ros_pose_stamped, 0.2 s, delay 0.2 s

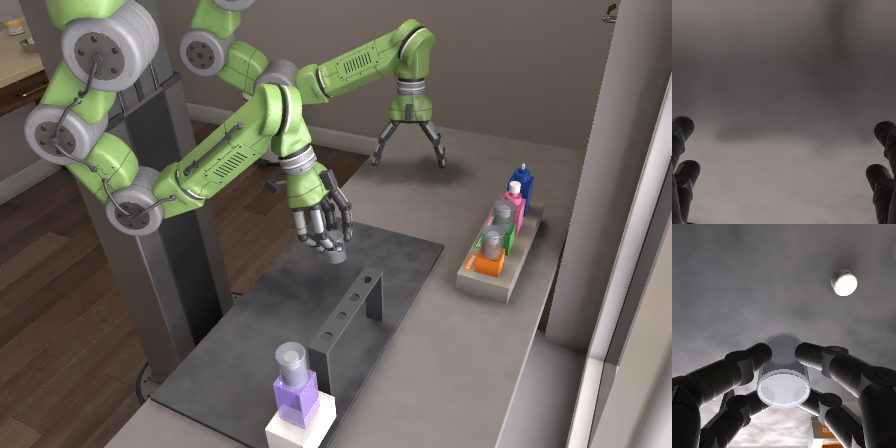R 380 -134 833, 34 -5 -94, 13 99 0, 16, tips 19 -16 145, 18 16 146, -18 15 145, -18 -15 145. L 429 227 801, 3 -17 -99, 99 16 0, 126, tips 18 74 147, 18 -74 147, -18 -74 147, -18 74 147. Base. Camera 687 -863 1453, -31 74 -59, 94 34 -6
right_pose: {position: {x: 0.3802, y: -0.1344, z: 0.8331}, orientation: {x: 0.061, y: 0.983, z: -0.013, w: 0.173}}
right_gripper: {position: 0.0159}
right_thumb: {thumb_x: 0.0189, thumb_y: -0.0159, thumb_z: 0.1454}
right_index: {index_x: 0.0184, index_y: 0.0160, index_z: 0.1456}
right_middle: {middle_x: -0.0184, middle_y: 0.0148, middle_z: 0.1454}
right_ring: {ring_x: -0.0184, ring_y: -0.0154, ring_z: 0.1452}
left_pose: {position: {x: 0.4290, y: 0.2274, z: 0.8015}, orientation: {x: 0.644, y: 0.760, z: -0.055, w: 0.066}}
left_gripper: {position: 0.1261}
left_thumb: {thumb_x: 0.0184, thumb_y: 0.0740, thumb_z: 0.1466}
left_index: {index_x: 0.0184, index_y: -0.0741, index_z: 0.1465}
left_middle: {middle_x: -0.0184, middle_y: -0.0741, middle_z: 0.1465}
left_ring: {ring_x: -0.0184, ring_y: 0.0741, ring_z: 0.1465}
base: {forward: 0.0000, left: 0.0000, turn_left: 0.000}

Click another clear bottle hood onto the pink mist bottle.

right_pose: {position: {x: 0.4650, y: -0.0862, z: 0.8698}, orientation: {x: 0.079, y: 0.982, z: -0.014, w: 0.174}}
right_gripper: {position: 0.0005}
right_thumb: {thumb_x: 0.0179, thumb_y: 0.0002, thumb_z: 0.1374}
right_index: {index_x: 0.0194, index_y: -0.0080, index_z: 0.1336}
right_middle: {middle_x: -0.0174, middle_y: -0.0082, middle_z: 0.1344}
right_ring: {ring_x: -0.0174, ring_y: 0.0076, ring_z: 0.1343}
left_pose: {position: {x: 0.4297, y: 0.2276, z: 0.8010}, orientation: {x: 0.644, y: 0.760, z: -0.056, w: 0.066}}
base: {forward: 0.0000, left: -0.0001, turn_left: 0.000}
